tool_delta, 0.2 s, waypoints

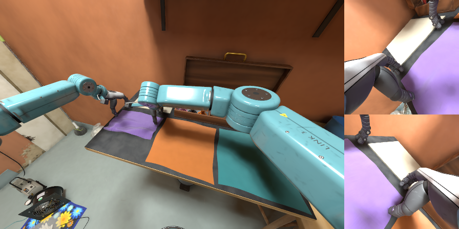R -73 402 416, -1 100 -1, 15 2 99, 65, tips 15 7 124, 21 86 126, 4 86 125. L -271 404 469, 0 100 -1, -42 -1 -91, 64, tips 15 -7 124, 21 -86 125, 4 -87 125. Base. Head -3 43. Camera 426, 0 68 73, 100 0 0

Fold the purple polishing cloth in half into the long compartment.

R501498500500500500499t500500500i499500500m500500500 L500502499500500500499t500500500i500501500m500501500 B500500500 E500499
